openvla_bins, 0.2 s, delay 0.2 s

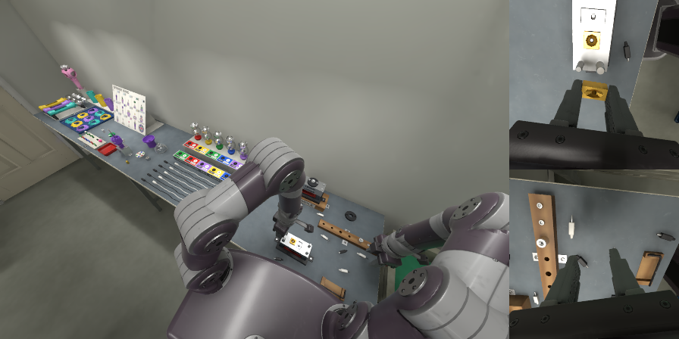R 466 350 672, -1 65 76, -25 74 -63, 42. L 116 265 727, 0 65 76, -60 61 -52, 34. Base. Camera 867, 0 -65 -76

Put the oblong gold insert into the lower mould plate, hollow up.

128 128 128 128 128 128 114 147 143 131 128 123 122 0 128 128 128
